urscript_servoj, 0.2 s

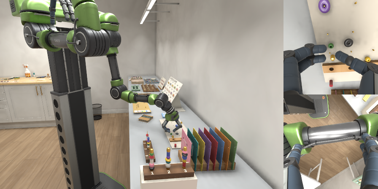R joints -2 78 129 -2 113 1, 267 -211 1560, 0 0 -100, 100 0 0, 126, tips 0 -75 146, 12 74 147, -12 74 147. L joints 7 3 91 -19 -58 -150, 540 305 893, 0 0 -100, 85 53 0, 17, tips 0 18 129, 12 -16 130, -12 -16 131. Torso joints 762. Base. Camera 983 -590 1437, -59 76 -27, 79 61 -1
servoj([-0.0371, 1.3576, 2.2532, -0.0271, 1.9761, 0.0172]) # right
rq_move(0) # right
set_thumb([0.000, -0.075, 0.146]) # right
set_index([0.012, 0.074, 0.147]) # right
set_middle([-0.012, 0.074, 0.147]) # right
servoj([0.1189, 0.0478, 1.5924, -0.3238, -1.0116, -2.6206]) # left
rq_move(221) # left
set_thumb([0.000, 0.018, 0.129]) # left
set_index([0.012, -0.016, 0.130]) # left
set_middle([-0.012, -0.016, 0.131]) # left
set_torso([0.762])
set_base([0.000, 0.000, 0.0000])

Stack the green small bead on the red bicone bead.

servoj([0.1191, 0.0534, 1.5363, -0.3346, -0.9636, -2.6006]) # left
rq_move(220) # left
set_index([0.012, -0.017, 0.131]) # left
set_base([0.000, 0.000, -0.0002])
